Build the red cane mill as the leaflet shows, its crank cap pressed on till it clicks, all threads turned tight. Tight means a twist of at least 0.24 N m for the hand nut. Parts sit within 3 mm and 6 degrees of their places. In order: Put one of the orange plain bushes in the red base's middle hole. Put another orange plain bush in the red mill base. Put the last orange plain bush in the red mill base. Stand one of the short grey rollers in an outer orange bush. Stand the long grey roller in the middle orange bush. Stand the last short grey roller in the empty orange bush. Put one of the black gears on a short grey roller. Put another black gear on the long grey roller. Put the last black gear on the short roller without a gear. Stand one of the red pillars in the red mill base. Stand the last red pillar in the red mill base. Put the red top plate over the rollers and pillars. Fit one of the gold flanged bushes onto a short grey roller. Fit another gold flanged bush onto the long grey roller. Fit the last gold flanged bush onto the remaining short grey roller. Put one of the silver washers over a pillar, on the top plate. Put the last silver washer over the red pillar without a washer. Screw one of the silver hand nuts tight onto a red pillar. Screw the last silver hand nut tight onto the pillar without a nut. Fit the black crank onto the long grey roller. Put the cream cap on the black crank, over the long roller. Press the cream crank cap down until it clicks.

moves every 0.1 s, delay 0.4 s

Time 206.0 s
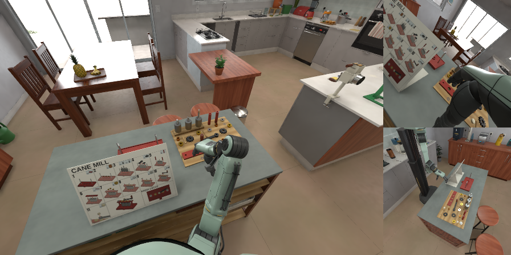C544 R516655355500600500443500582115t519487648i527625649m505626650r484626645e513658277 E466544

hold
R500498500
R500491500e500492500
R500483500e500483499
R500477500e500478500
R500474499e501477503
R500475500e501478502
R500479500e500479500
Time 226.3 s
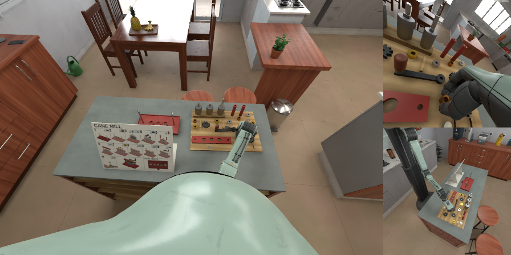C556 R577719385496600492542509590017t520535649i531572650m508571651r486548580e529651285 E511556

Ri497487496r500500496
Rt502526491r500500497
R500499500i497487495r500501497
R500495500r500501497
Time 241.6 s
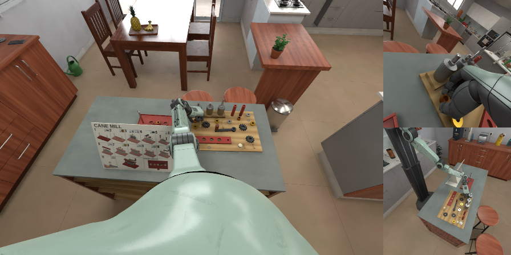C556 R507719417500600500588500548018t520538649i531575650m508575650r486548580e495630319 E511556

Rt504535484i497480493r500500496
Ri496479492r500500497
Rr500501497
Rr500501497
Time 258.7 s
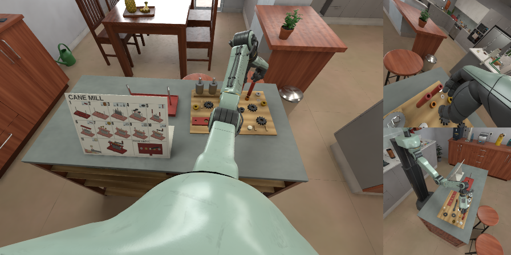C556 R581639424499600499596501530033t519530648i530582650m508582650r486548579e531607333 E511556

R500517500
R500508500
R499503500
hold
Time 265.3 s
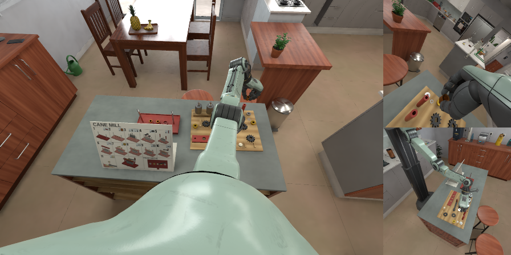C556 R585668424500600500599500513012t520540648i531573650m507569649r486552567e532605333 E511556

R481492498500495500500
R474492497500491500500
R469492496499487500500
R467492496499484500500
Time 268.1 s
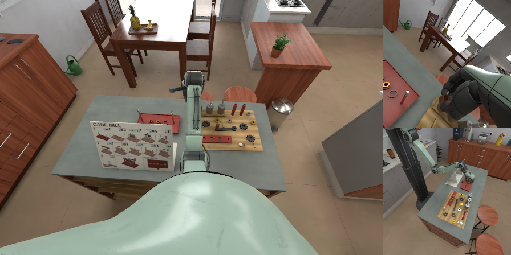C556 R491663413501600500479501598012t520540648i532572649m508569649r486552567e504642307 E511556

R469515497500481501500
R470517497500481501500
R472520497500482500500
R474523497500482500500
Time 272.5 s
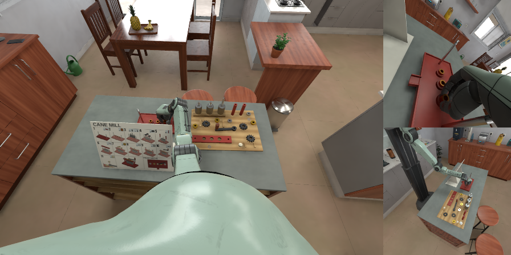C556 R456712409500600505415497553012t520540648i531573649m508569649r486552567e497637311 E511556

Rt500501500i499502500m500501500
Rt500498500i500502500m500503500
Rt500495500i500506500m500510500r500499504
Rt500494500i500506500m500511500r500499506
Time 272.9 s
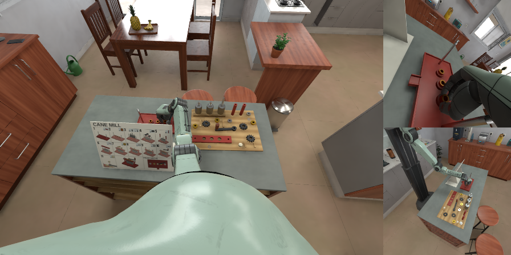C556 R456712409500600505415497553016t520537648i532574650m508571650r486552567e497637311 E511556

Rt500497500i500503500m500509500r500499506
Ri500499500m500502500r500499506
Rt500501500m500498500r500499506
Rr500498505
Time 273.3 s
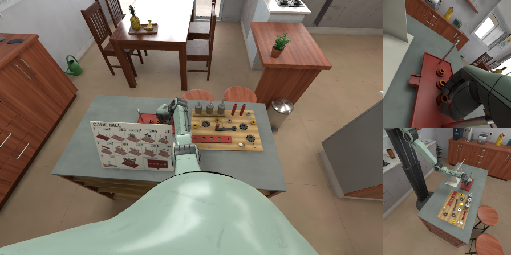C556 R456712409500600505415497553025t520534648i531579650m508577649r486551570e497637311 E511556

hold
hold
R500494500t500495500i500505500m500505500
R500486500t500492500i500509500m500508500
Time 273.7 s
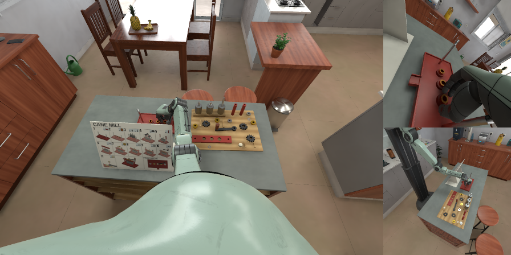C556 R456712409500600505415497553029t520532648i531580650m508581649r486549578e497637311 E511556

R500475499t500489500i500511500m500510500
R500464500500501500500t500489500i500511500m500510500
R501455500500504500500t500492500m500508500
R503451501499508500500
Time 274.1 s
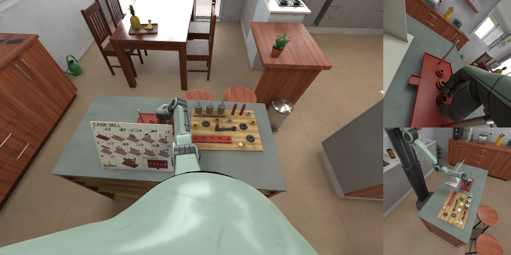C556 R456711409500600505415497553030t520531648i531581650m508581649r486548579e497638311 E511556

R508450504499513500500
R515452507498516500500
R525459511498517500500
R534467515499518500500
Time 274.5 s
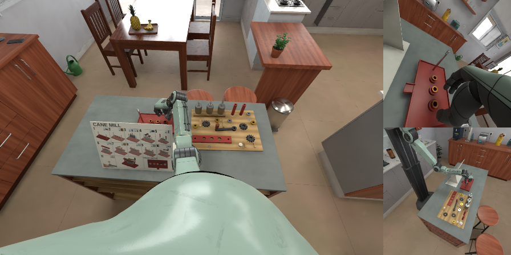C556 R457693409500600506418497557058t520518648i531595650m508595649r486548579e497640308 E511556

R541478518499518500500
R546489520499517500500
R547500520499517500500
R546508520499517500500
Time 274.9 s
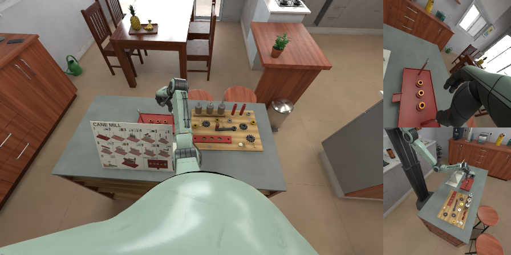C556 R465673413501600504434498575059t520517648i531595650m508596649r486548579e499639310 E511556

R545515519500517500500
R544520518500517500500
R542525517500517500500
R539529516500517500500
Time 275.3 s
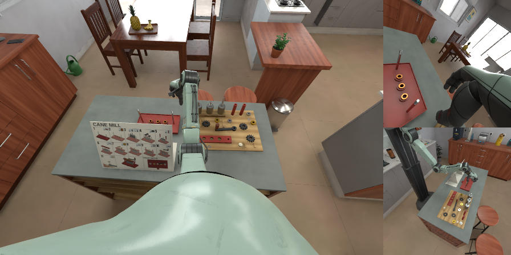C556 R485670422501600501457499590059t520517648i531595650m508596649r486548579e505636314 E511556

R531531513500514500500
R522530509501510500500
R512525504
R503517501501501499500
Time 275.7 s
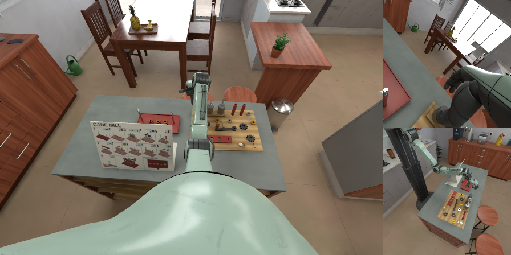C556 R504679430500600500482500598059t520517648i531595650m508596649r486548579e511633317 E511556

R499508500
R499503500
hold
hold
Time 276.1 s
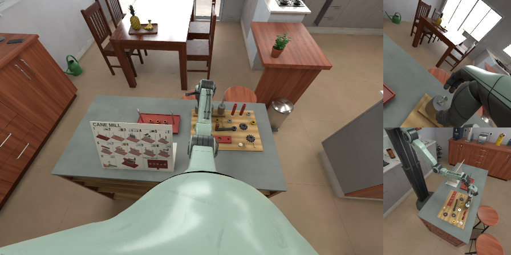C556 R513691434500600500494500600059t520517648i531595650m508596649r486548579e512631318 E511556

hold
R500505500500499500500
R499511501500498500500
R500515501500497500500
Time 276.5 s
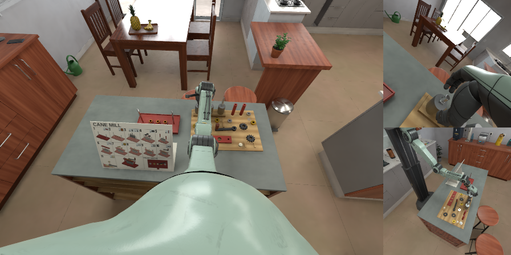C556 R513692434500600500494500600059t520517648i531595650m508596649r486548579e512631318 E511556

R500516501
R500515500
R500511499
R500505499
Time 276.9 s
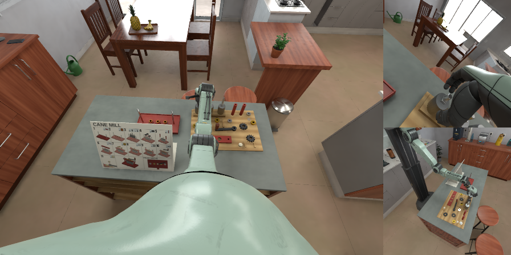C556 R513696434500600500491500600059t520517648i531595650m508596649r486548579e513630319 E511556

hold
R500500500
hold
Rt500503500i500498500m500499500
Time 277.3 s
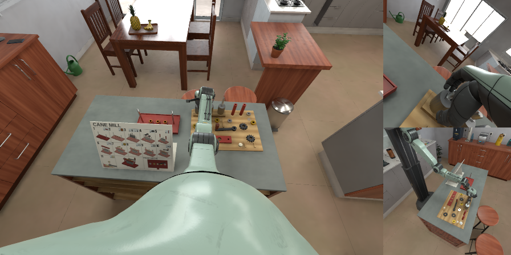C556 R513701434500600500491500600059t520517648i531595650m508596649r486548579e513630320 E511556

Rt500506500i500495500m500496500
hold
Rt500504500i500495500m500496500
Rt500503500i500495500m500496500
Rt500503500i500495500m500496500
Rt500503500i500496500m500496500
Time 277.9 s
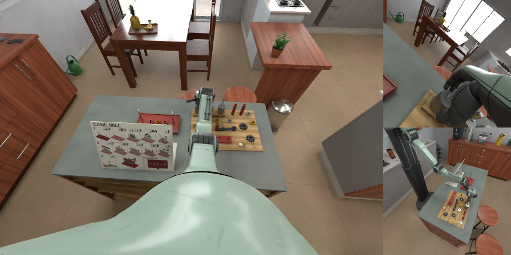C556 R513701434500600500491500600053t520521648i531592650m508593649r486548579e513630320 E511556

Rt500498500i499500500m500496500
Rt500498500m500496500
Rt499500500m500501500
Rt501516498i499492499m500495499r500501499
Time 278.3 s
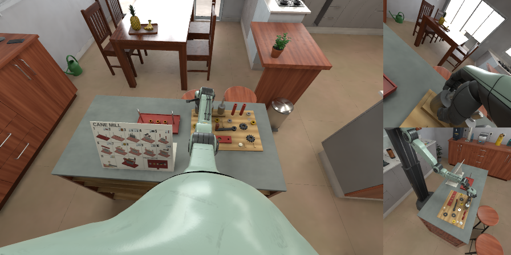C556 R513701434500600500491500600045t520524649i531587650m508589649r486548579e513630320 E511556

Rt502531493i499485497m499488496r500500496
Rt504540487i498480494m499482493
Rt504538487r500500496
Rt504539486i498478494m500481493r500500497
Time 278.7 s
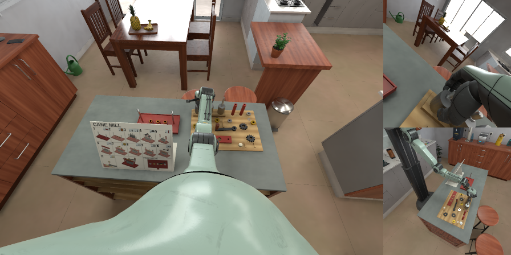C556 R513701434500600500491500600044t519523649i530587650m508586650r486548579e513630320 E511556

Rt504539487r500501497
Rr500501497
R500499500r500501497
R500495500
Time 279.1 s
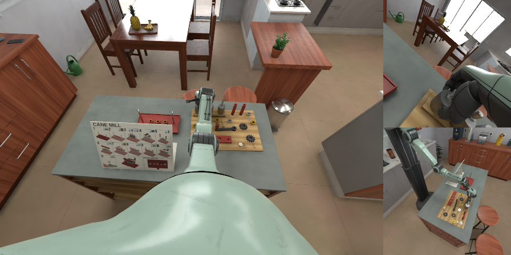C556 R513701434500600500491500600039t519527648i530585650m507585649r486548575e513630320 E511556

R499489499r500501497
R498477500
R495465500
R484457496t505539486r500501499
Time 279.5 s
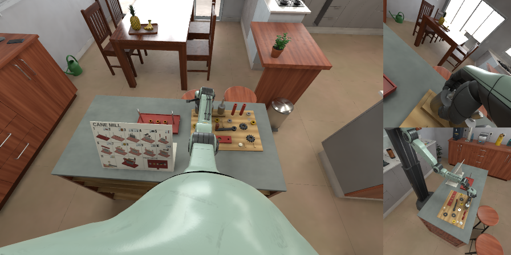C556 R513701434500600500491500600039t519527648i531585650m508585649r486550571e513630320 E511556

R472458492
R462466489500501500500
R457473488
R454478488500501500500
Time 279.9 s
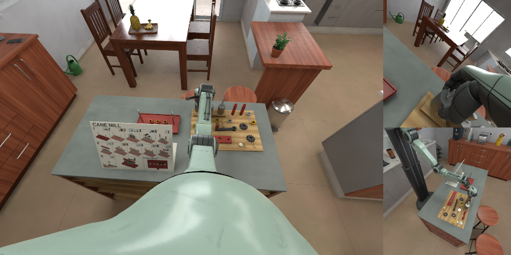C556 R511692433500600500491500600039t519527649i531585650m508585649r486551568e511632317 E511556

R453481487500501500500
R452485486
R452488486500501500500
R452490487
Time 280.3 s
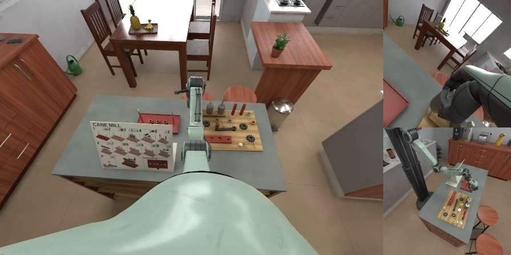C556 R494679428500600501492499600039t519527648i531585650m508585649r486551568e503636313 E511556

R451493486
R451496486499501500500
R452499486t506539487
R453502486500501501500
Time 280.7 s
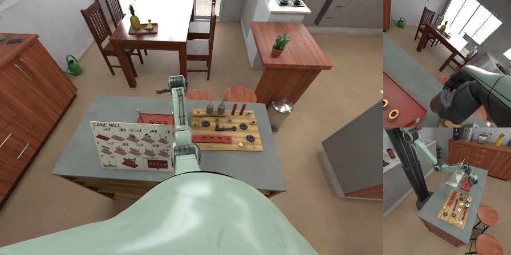C556 R473675422501600501494499600039t519527648i531585650m508585649r486551568e493638309 E511556

R454507486
R457513487
R462518489500501500500
R474523492
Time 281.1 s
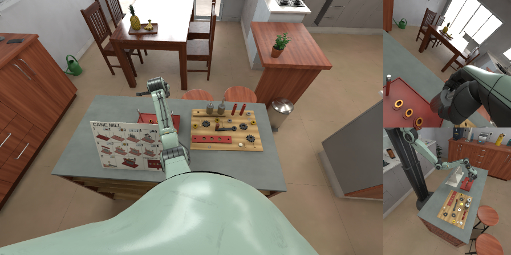C556 R451675416501600500495500600039t520527649i531585650m508585649r486551568e483638306 E511556

R486523495
R496518497
R500509499501500501500
R501503499
